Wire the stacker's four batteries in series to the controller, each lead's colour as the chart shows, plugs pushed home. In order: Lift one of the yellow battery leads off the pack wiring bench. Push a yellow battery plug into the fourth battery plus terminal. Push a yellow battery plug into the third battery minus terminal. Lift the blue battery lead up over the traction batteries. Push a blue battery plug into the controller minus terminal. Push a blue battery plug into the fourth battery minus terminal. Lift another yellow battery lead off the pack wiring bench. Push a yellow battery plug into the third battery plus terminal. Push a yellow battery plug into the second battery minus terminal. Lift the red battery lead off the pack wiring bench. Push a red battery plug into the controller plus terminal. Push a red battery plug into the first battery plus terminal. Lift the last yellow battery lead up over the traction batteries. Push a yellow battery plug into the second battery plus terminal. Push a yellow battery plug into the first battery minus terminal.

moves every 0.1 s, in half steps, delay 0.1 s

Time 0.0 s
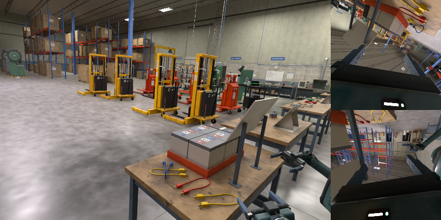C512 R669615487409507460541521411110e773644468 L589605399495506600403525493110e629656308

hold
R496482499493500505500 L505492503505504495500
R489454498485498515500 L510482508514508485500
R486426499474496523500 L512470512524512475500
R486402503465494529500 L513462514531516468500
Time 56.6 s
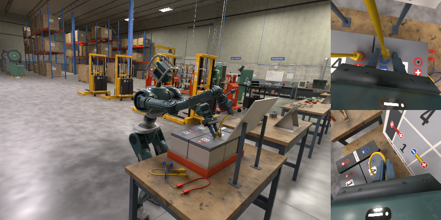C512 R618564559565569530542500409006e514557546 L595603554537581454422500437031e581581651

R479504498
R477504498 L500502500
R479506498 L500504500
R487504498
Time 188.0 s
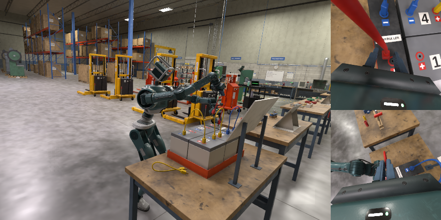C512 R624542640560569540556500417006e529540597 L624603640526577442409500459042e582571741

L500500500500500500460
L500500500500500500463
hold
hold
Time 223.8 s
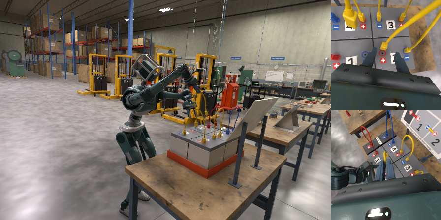C512 R562534582564572526537500407006e472538541 L558583592529577443411500454050e555559695

hold
hold
hold
hold
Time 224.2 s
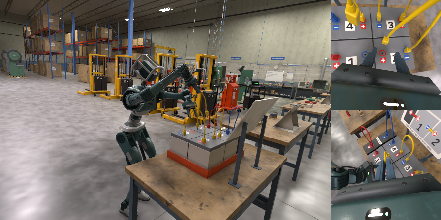C512 R562534582564572526537500407006e472538541 L558583592529577443411500454050e555559695

hold
hold
hold
hold
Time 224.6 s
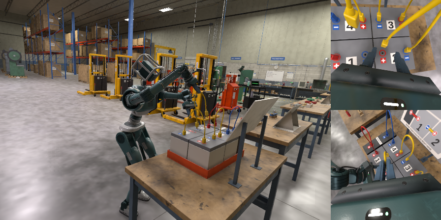C512 R562534582564572526537500407006e472538541 L558583592529577443411500454050e555559695

hold
hold
hold
hold
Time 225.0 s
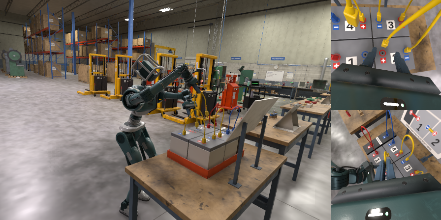C512 R562534582564572526537500407006e472538541 L558583592529577443411500454050e555559695

hold
hold
hold
hold
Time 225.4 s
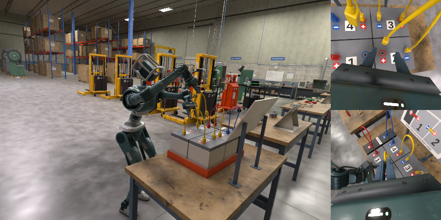C512 R562534582564572526537500407006e472538541 L558583592529577443411500454050e555559695

hold
hold
hold
hold
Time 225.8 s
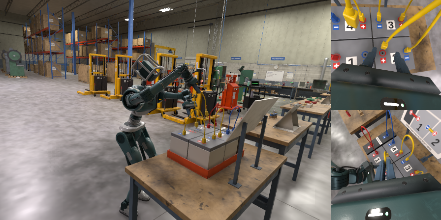C512 R562534582564572526537500407006e472538541 L558583592529577443411500454050e555559695

hold
hold
hold
R500502500 L500504500
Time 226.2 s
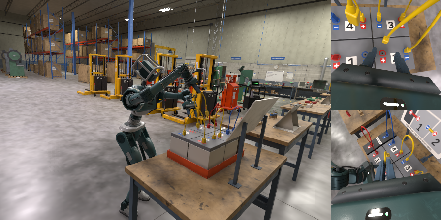C512 R562534582564572526537500407006e472538541 L558583592529577443411500454050e555559695

R500516500 L505530495
R500530500 L508556490
R500534500502498500500 L510566488
R500530500 L508562488
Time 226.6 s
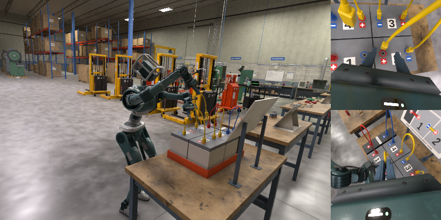C512 R562538582564572525537500407006e472540540 L559589591529577443411500454050e555563695

R500520500 L509552492
R500514500 L507542495
L504522497
hold
